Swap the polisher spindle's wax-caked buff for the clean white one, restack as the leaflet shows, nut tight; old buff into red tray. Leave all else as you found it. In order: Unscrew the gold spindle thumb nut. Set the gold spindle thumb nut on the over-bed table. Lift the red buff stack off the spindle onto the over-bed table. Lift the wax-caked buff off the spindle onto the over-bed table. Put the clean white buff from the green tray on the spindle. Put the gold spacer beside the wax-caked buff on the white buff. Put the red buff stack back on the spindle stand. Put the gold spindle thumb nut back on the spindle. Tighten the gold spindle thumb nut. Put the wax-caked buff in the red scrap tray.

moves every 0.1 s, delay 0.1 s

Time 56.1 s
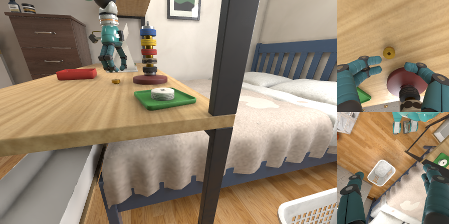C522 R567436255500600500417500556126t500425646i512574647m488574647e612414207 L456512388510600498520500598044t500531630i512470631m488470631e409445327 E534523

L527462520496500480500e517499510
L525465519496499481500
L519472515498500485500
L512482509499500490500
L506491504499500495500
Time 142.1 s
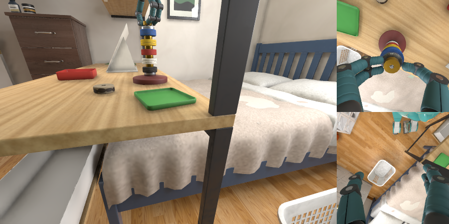C522 R567436255500600500417500556126t500425646i512574647m488574647e612414207 L484476395500600500430500571035t500526629i512474630m488474630e441443339 E534523

L500500499500440500500
L500500499501441501500
L500500499501442501500
L500500500500447500500
L500500500500456500500
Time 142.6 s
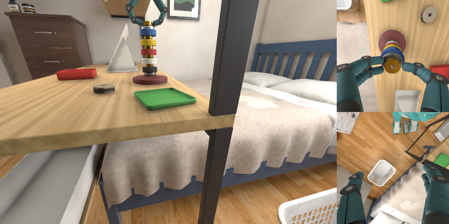C522 R567436255500600500417500556126t500425646i512574647m488574647e612414207 L484476394500600500404500471035t500526629i512474630m488474630e440443339 E534523

L500500500500474500500
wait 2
L500500500500500500500
hold
Lt500496500i500504500m500504500
L500500500500503500500t500489500i500512500m500512500
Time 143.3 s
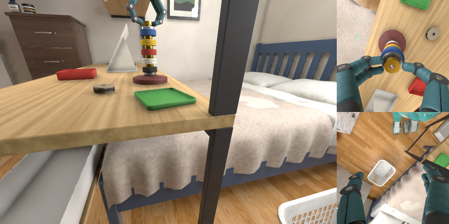C522 R567436255500600500417500556126t500425646i512574647m488574647e612414207 L484476394500600500418500442035t500526629i512474630m488474630e441443339 E534523

L500500500500508500500t500496499i500503499m500503499
L500500500500519500500t500503500i500502500m500502500
L500500500500532500500t500498498i500504498m500503498
L500500500500545500500t500490495i500510496m500510496
L499500500499553500500t500483491i500515493m500515493
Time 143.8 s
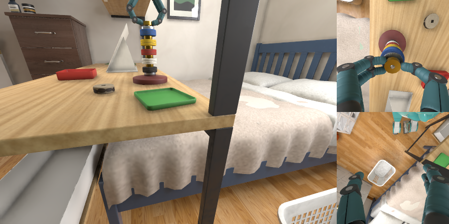C522 R567436255500600500417500556126t500425646i512574647m488574647e612414206 L484476394500600500403500475025t500523629i512480630m488480630e440443339 E534523

L499500501499557499500
L500500501499558499500t500484491i500515493m500515493
L500500501500558500500m500514494
L500500501500558500500e500497499
L500500501500558500500
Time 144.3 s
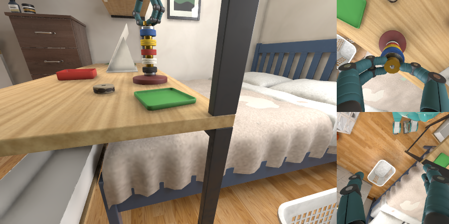C522 R567436255500600500417500556126t500425646i512574647m488574647e612414207 L484476395500600500431500572021t500520628i512482630m488482629e441444339 E534523

L500500501499558500500
L500500501499558500500
L500500500499557500500
L500500500500551499500
L500500500500543499500
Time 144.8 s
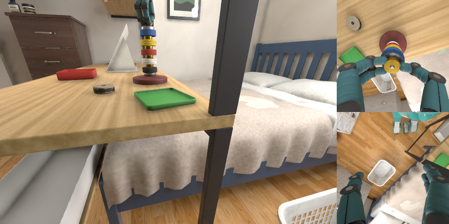C522 R567436255500600500417500556126t500425646i512574647m488574647e612414207 L484476394500600500528500596021t500520628i512482630m488482630e441443339 E534523

L500500500500535500500
L500500501500529500500
L500500501500526500500
L500500500500526500500
L500500500499526500500
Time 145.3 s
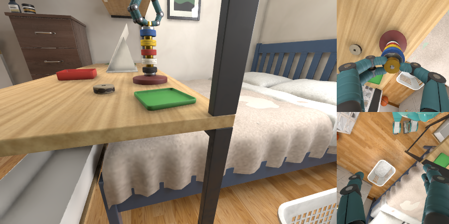C522 R567436255500600500417500556126t500425646i512574647m488574647e612414207 L484476394500600500577500564021t500520628i512482630m488482630e441444339 E534523

L500500501499525500500
L500500501500519500500
L500500500500513500500
L500500501500510500500
L500500501500509500500
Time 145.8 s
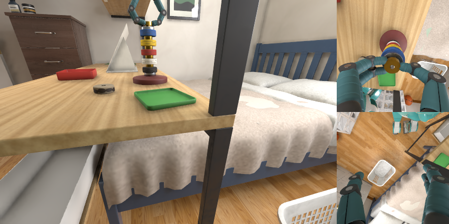C522 R567436255500600500417500556126t500425646i512574647m488574647e612414207 L484476394500600500594501533021t500520628i512482630m488482630e441444339 E534523

L500500500500508499500t500485492m500515492
L500500501500508499500
L500500501500509500500
L500500500500509500500
L500500500500509500500
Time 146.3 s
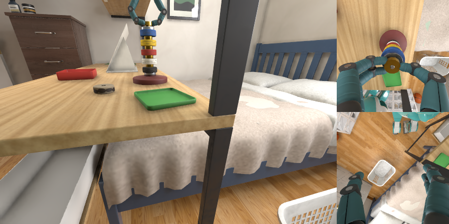C522 R567436255500600500417500556126t500425646i512574647m488574647e612414207 L484476394500600500598500518021t500520628i512482630m488482630e441444339 E534523

L500500501500509500500
L500500501500509500500
L500500500500510500500
L500500500500516500500
L500500500499522500500
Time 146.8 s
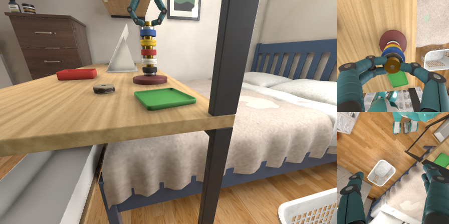C522 R567436255500600500417500556126t500425646i512574647m488574647e612414207 L484476394500600500600500501021t500520628i512482630m488482630e441444339 E534523

L500500500499526500500
L501500500500525500500
L501500500500519500500
L500500500500513500500
L500500500500510500500
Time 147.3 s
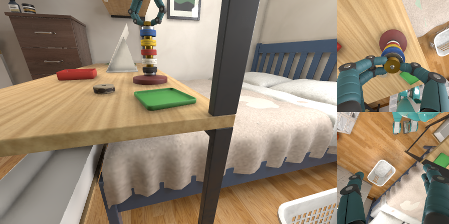C522 R567436255500600500417500556126t500425646i512574647m488574647e612414207 L484476394500600500593500462021t500520628i512482630m488482630e441444339 E534523

L500500500500509500500
L501500500500509500500
L501500500500509500500
L501500500500509500500
L500500500500509500500
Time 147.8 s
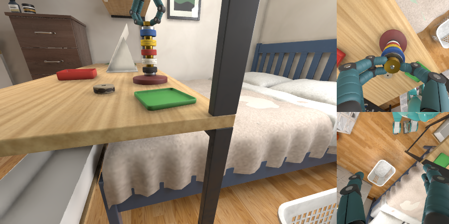C522 R567436255500600500417500556126t500425646i512574647m488574647e612414207 L484476394500600500585500448021t500520628i512482630m488482630e441444339 E534523

L500500500500509500500
L500500500499509500500
L501500500499509500500
L501500500500510500500
L500499500500516500500
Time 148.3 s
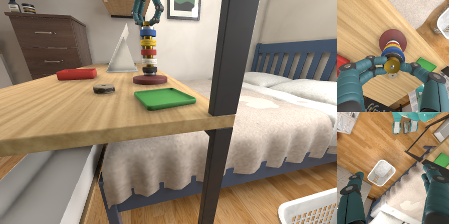C522 R567436255500600500417500556126t500425646i512574647m488574647e612414206 L484476394500600500576500435021t500520628i512482630m488482630e441444339 E534523

L500500500500523500500
L500500500500526500500
L500500500500526499500
L501500500499526499500
L501500500500493501500
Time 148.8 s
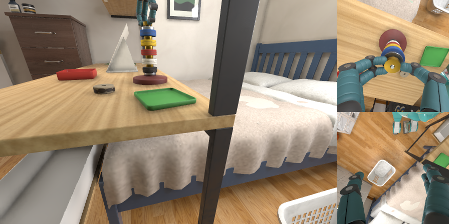C522 R567436255500600500417500556126t500425646i512574647m488574647e612414207 L484476394500600500543500410021t500521629i512481630m488484629e440444339 E534523

Li500517492m500511494
hold
L502500501
hold
L501500500500500500500
hold
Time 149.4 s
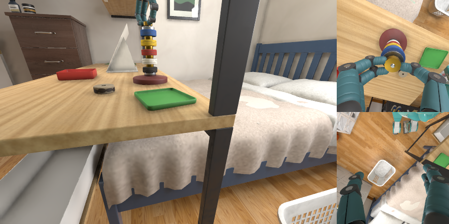C522 R567436255500600500417500556126t500425646i512574647m488574647e612414207 L484476394499600500552501415020t500521629i512481630m488485629e440444339 E534523

hold
hold
L500500500500500500500
hold
hold
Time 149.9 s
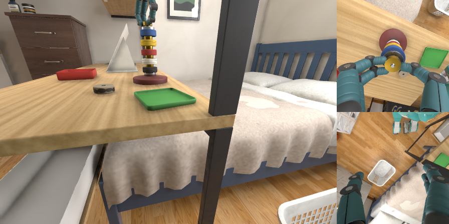C522 R567436255500600500417500556126t500425646i512574647m488574647e612414206 L483476394500600501551500414020t500521629i512481630m488486629e440444339 E534523

hold
Lt500487493i500514493m500508495
Lt500495498i500506498m500503498
Lt500501500i500500501m500499500
Lt500502500i500499500m500498500
Lt500503500i500497500m500497500
Lt500504500i500496500m500496500
Lt500511501i500489500m500485500
Lt500509502i500491500
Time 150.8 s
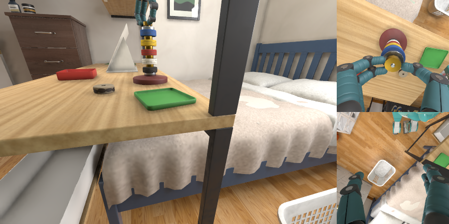C522 R567436255500600500417500556126t500425646i512574647m488574647e612414206 L483476394500600500552500414029t500525629i512477631m488481630e440444339 E534523

Lt500505501i500494500m500490501
hold
hold
L494498496500499500500t500500499
L487495491499498500500e484492495
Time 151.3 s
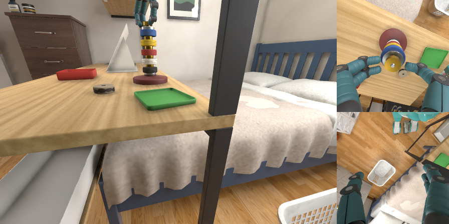C522 R567436255500600500417500556126t500425646i512574647m488574647e612414206 L483476394500600500552500414046t500532630i512469631m488469631e440444339 E534523

L480493487499498500500
L477493485500497500500
L479502483498486502500
L483512483496474504500
L485519482495465505500
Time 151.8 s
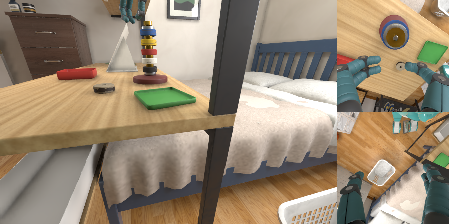C522 R567435255500600500417500556126t500425646i512574647m488574647e612414207 L473475386498600498565500424046t500532629i512469631m488469631e428442336 E534523

L485522481494461505500
L484523480493459503500
L484523479493458502500
L484523479492458502500
L485523480492459501500
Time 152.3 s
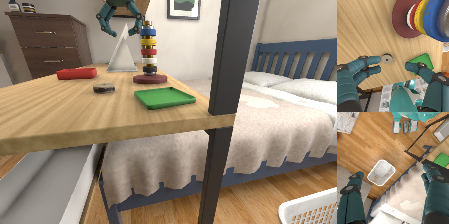C522 R567435255500600500417500556126t500425646i512574647m488574647e612414207 L464487375498599483599500487046t500533629i512469631m488469631e417445332 E534523

L485523480492459499500
L484523479492459497500
L484523479493459496500
L485522479494459496500
L486521479494460495500
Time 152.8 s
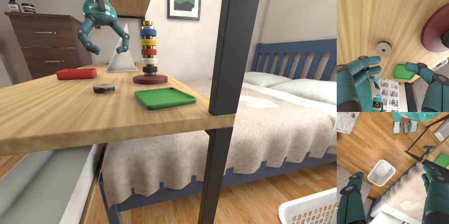C522 R567435255500600500417500556126t500425646i512574647m488574647e612414207 L456499364519595475580500559046t500533629i512469631m488469631e401445321 E534523

L486521480495462494500
L488517484497470495500
L492511489498479496500
L497506495499489498500
L499502499
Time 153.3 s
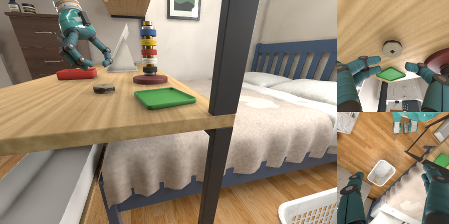C522 R567435255500600500417500556126t500425646i512574647m488574647e612414207 L451508356539591484537500593046t500533629i512469631m488469631e389437305 E534523

hold
L500500500500500500500
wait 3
Lt500501501i500499501m500499501
Lt500508509i500490509m500490509
Lt500523516i500475515m500475515
Lt500536515i500464514m500464514
Lt500532507i500469507m500469507
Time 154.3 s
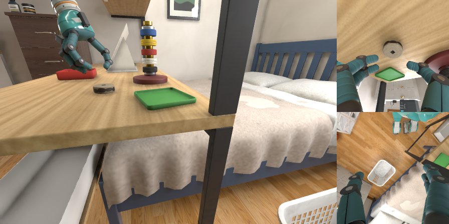C522 R567435255500600500417500556126t500425646i512574647m488574647e612414207 L451508356539591485536500593066t500542639i512458640m488458640e389437304 E534523

hold
Lt500508498i500493499m500493499
hold
Lt500502500i500499500
L500502500t500491500i500508500m500508500
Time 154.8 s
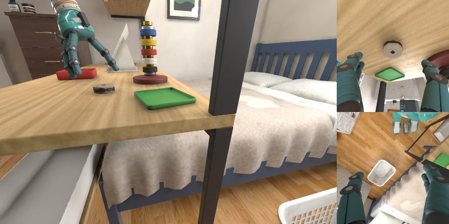C522 R567435255500600500417500556126t500425646i512574647m488574647e612414207 L451508356539591485536500593126t500574645i512427646m488427647e389437304 E534523

L501508499t500487500i500513500m500512500
L502515498m500512500
L504521499t500492500i500511500m500511500
L504522499t500494500i500512500m500511500
L503518499t500494500i500512500m500512500
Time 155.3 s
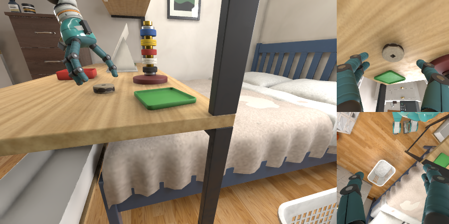C522 R567435255500600500417500556126t500425646i512574647m488574647e612414207 L452514355539591485536500593104t500561646i512440647m488440647e389438305 E534523

L502512499t500494500i500511500m500511500
L501506499t500493500i500505500m500505500
Lt500493500i500505500m500505500
Lt500492500
Lt500497500i500506500m500506500
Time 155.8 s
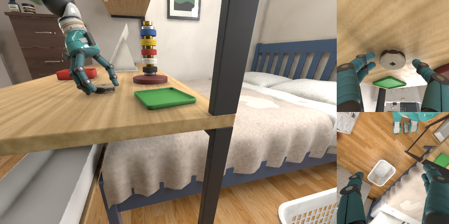C522 R567435255500600500417500556126t500425646i512574647m488574647e612414207 L453520355539591485536500593081t500551646i512453647m488453647e390439307 E534523

Lt500485499i500515499m500515499
Lt500473496i500523497m500523497
Li500522496m500521496
Lt500481495i500519496m500519496
Lt500481495m500519496
